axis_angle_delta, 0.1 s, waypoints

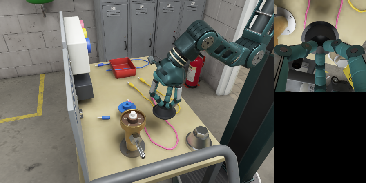R 482 16 152, 0 0 -100, -96 28 0, 11, tips 0 -14 151, 12 7 152, -11 6 152. Camera 781 454 583, -32 -73 -60, -92 39 3

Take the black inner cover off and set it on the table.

position: 0.0 0.0 -8.8; rotation: 0.13 -0.98 -0.14 0.1; gripper: 0.0; thumb: 0.0 1.0 -0.5; index: -1.6 -0.8 -0.9; middle: 1.5 -0.7 -0.9
